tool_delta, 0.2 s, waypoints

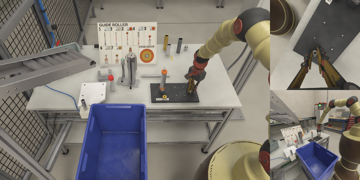R 350 940 814, -1 100 -1, -58 1 81, 15. Base. Camera 976, -1 75 66, 100 1 0

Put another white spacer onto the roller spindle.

R500501483500500500485 B500500500
